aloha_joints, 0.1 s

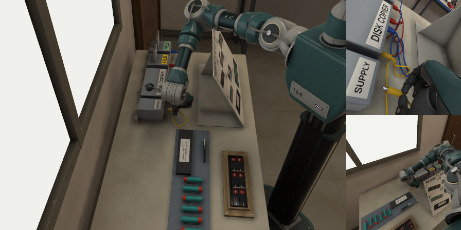R joints 29 80 -66 114 -114 98 5, 260 -415 43, 2 -2 -100, -83 -56 -1, 0, tips 17 37 106, 19 53 108, 6 45 63, -11 42 56, -22 42 51. Torso joints 741. Base. Camera 826 384 1012, -39 -58 -71, -83 56 1
[0.511, 1.397, -1.151, 1.998, -1.990, 1.719, 0.091, 0.00, 0.017, 0.037, 0.106, 0.019, 0.053, 0.108, 0.006, 0.045, 0.063, -0.011, 0.042, 0.056, -0.022, 0.042, 0.051, 0.741, 0.000, 0.000, 0.000]

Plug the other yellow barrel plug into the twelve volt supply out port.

[0.501, 1.408, -1.168, 2.023, -2.077, 1.708, 0.012, 0.00, 0.018, 0.044, 0.103, 0.020, 0.046, 0.104, 0.006, 0.045, 0.063, -0.011, 0.043, 0.056, -0.021, 0.041, 0.052, 0.740, 0.000, 0.000, 0.000]
